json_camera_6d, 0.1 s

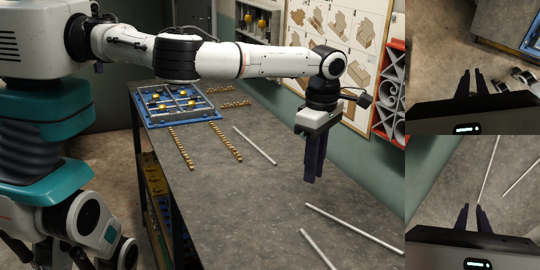R 251 88 898, 2 90 44, -67 34 -66, 22. L -441 -276 1683, 2 90 43, 70 30 -65, 17. Base. Camera 552, -2 -90 -43
{"right": {"position": [0.251, 0.088, 0.898], "rotation": [0.746, 0.280, -0.605, -0.666, 0.341, -0.664], "gripper": 0.022}, "left": {"position": [-0.441, -0.276, 1.683], "rotation": [0.713, -0.314, 0.627, 0.701, 0.295, -0.649], "gripper": 0.017}, "base": [0.000, 0.000, 0.000]}

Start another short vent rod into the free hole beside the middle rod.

{"right": {"position": [0.278, 0.109, 0.858], "rotation": [0.704, 0.292, -0.648, -0.710, 0.324, -0.625], "gripper": 0.022}, "left": {"position": [-0.441, -0.276, 1.683], "rotation": [0.713, -0.314, 0.627, 0.701, 0.295, -0.649], "gripper": 0.017}, "base": [0.000, 0.000, 0.000]}
